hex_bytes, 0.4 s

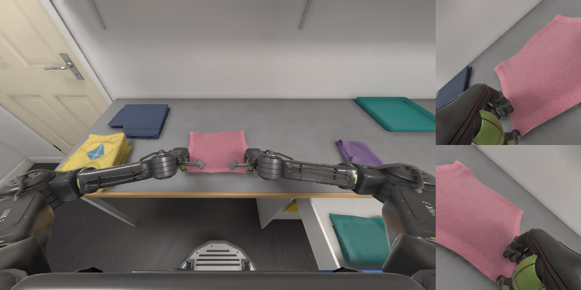R 130 535 346, -1 100 9, 0 -9 100, 31, tips 14 23 125, 21 69 125, 4 70 125, -12 71 122, -27 73 109. L -139 534 350, 0 100 9, 0 9 -100, 31, tips 15 -24 124, 21 -70 125, 4 -70 126, -13 -70 122, -28 -72 109. Base. Head 0 49. Camera 1354, 0 75 66, 100 0 0

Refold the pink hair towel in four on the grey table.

7FF7FC81E800800800B0D8088237FB7FF7E77FA8007E47FB8007E08008007E1800803804816800800800B118027DD7FE80181B7FD8008218078008268007FF81F800800800800800800
